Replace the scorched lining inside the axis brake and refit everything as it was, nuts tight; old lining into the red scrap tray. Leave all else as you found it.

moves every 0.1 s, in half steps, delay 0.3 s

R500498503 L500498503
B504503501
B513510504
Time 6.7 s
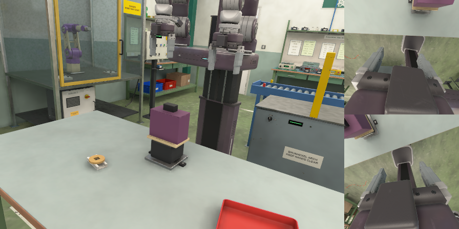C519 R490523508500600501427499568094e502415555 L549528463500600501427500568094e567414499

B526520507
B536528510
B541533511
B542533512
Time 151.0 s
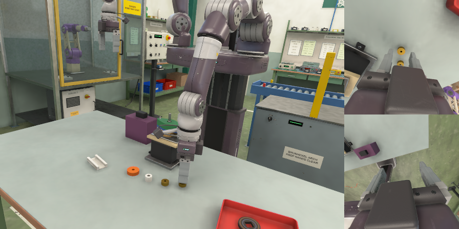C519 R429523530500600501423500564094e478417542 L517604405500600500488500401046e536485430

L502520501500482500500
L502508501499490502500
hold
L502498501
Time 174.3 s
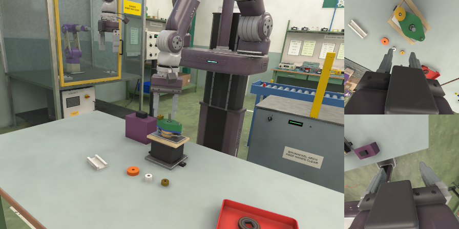C519 R429523530500600501423500564094e478417542 L499565426500600501599500513046e530450448

L511554447498408499500
L510556455498408499500
L509560466499408502500
L505564474499410502500
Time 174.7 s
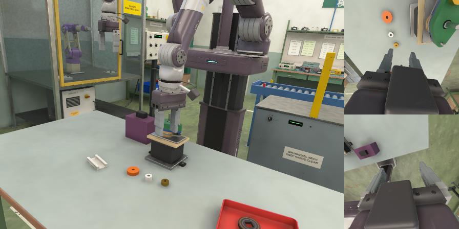C519 R429523530500600501423500564094e478417542 L501575413500600501567499574046e530462439

L505566481499412502500
L504566488499414502500
L501556496499428502500
L502546501499444502500
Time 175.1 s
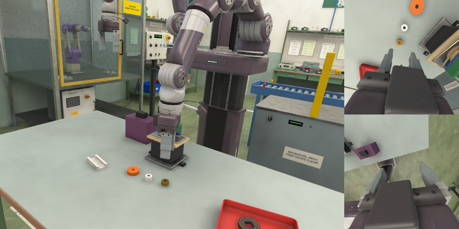C519 R429523530500600501423500564094e478417542 L503589406500600501505499600046e530476434

L502532501499462502500
L502518501500476500500
L502506501500490500500
hold
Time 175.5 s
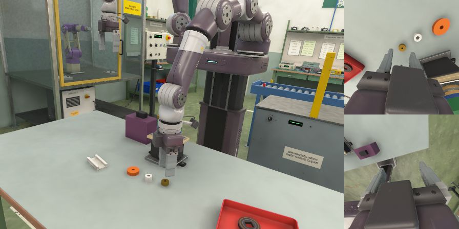C519 R429523530500600501423500564094e478417542 L503601405500600500456499590046e530486433

hold
hold
hold
L502506501500496500500
L500516500500494500500
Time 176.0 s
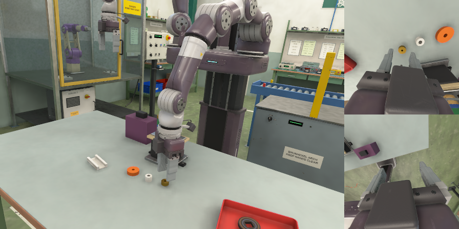C519 R429523530500600501423500564094e478417542 L503602405500600500450500586046e529487433

L500526500500490500500
L499532502500488500500
L500528503499488502500
L502520501499492502500
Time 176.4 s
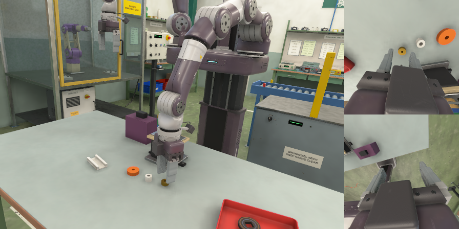C519 R429523530500600501423500564094e478417542 L503606405500600501446500584046e529491433

hold
L500500500
L500498500500498500467
hold
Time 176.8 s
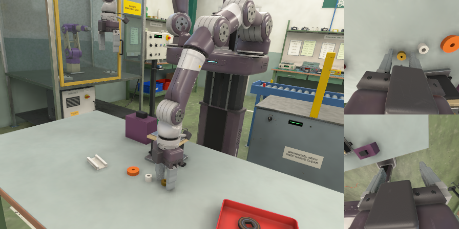C519 R429523530500600501423500564094e478417542 L503611405500600500441500581046e529496433

hold
hold
hold
hold
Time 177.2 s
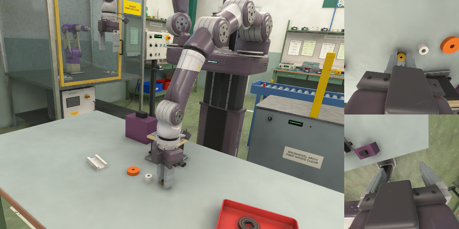C519 R429523530500600501423500564094e478417542 L502611405500600500440500580024e529496434

L503486502
L502472501500498500500
L501456498500482500500
L503444502500462500500
L502428501500438500500
L502420501500420500500
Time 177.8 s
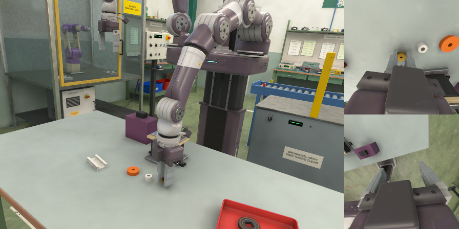C519 R429523530500600501423500564094e478417542 L502607405500600500438500579024e529490433

L503414505503408500500
L506414512503406500500
L507416521502404501500
L509418530502402501500
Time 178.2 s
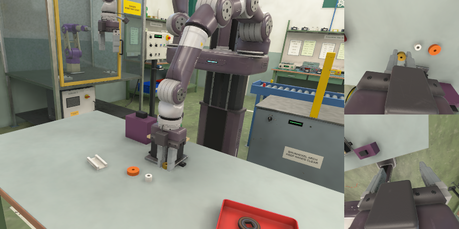C519 R429523530500600501423500564094e478417542 L502591405500600499408500538024e530474435

L512424540503404500500
L515430550503404500500
L517440556503404500500
L520450562503404500500
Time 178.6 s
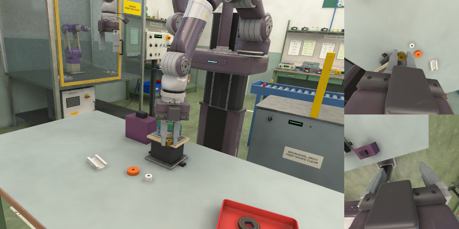C519 R429523530500600501423500564094e478417542 L504573410499600499406499467024e533457440

L521464570501402498500
L522480578500402500500
L523494581502406501500
L522508576502410501500
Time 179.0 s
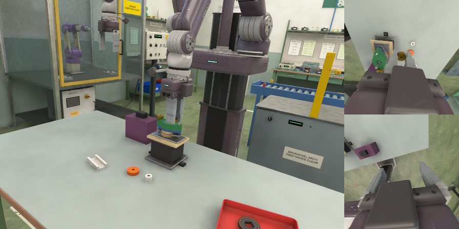C519 R429523530500600501423500564094e478417542 L507561422500600500451499413024e535444449

L516524548503422500500
L508534522503438500500
L504530508502460501500
L503520502499476502500
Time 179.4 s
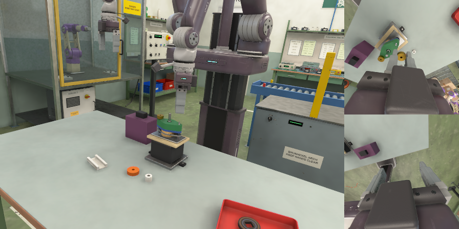C519 R429523530500600501423500564094e478417542 L512561438500600499518499402024e535441456

L503508500499488502500
L503502502
hold
hold
